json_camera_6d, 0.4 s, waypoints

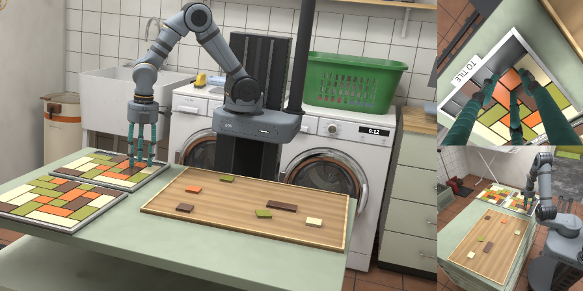R -260 50 1715, -9 96 28, 94 17 -28, 52. Camera 573, 9 -96 -27
{"arm": {"position": [-0.260, 0.050, 1.715], "rotation": [0.316, -0.235, 0.919, 0.944, 0.172, -0.280], "gripper": 0.052}}

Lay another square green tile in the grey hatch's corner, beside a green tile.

{"arm": {"position": [-0.258, 0.045, 1.712], "rotation": [0.316, -0.235, 0.919, 0.944, 0.175, -0.280], "gripper": 0.063}}
